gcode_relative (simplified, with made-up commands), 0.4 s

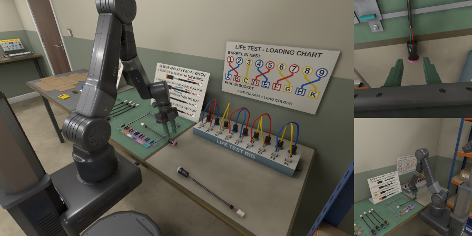R 419 -60 67, -2 -26 -97, 100 -5 0, 36. Base. Camera -143 -591 605, 65 57 -51, 65 -76 -2

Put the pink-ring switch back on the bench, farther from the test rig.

G91 G1 X1.0 Y-1.5 Z-26.6
